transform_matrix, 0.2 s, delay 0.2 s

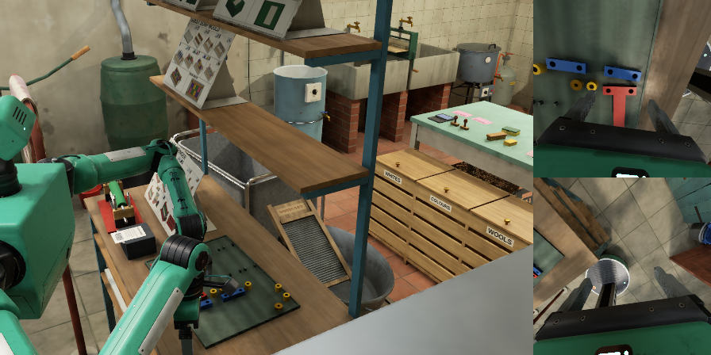R 506 -280 1186, 0 0 -100, 0 -100 0, 110. L 460 208 953, -1 1 -100, -91 -41 1, 91. Base. Camera 621 -1097 1957, 5 90 -44, 100 -5 0
right matrix: 1.000 0.000 -0.002 0.506 0.000 -1.000 -0.001 -0.280 -0.002 0.001 -1.000 1.186; gripper: 0.110
left matrix: 0.414 -0.910 -0.010 0.460 -0.910 -0.414 0.006 0.208 -0.010 0.006 -1.000 0.953; gripper: 0.091
base: 0.000 0.000 0.000

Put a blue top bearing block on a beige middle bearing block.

right matrix: 1.000 0.000 -0.001 0.506 0.000 -1.000 0.000 -0.280 -0.001 0.000 -1.000 1.186
left matrix: 0.414 -0.910 -0.005 0.475 -0.910 -0.414 0.003 0.182 -0.005 0.003 -1.000 0.946
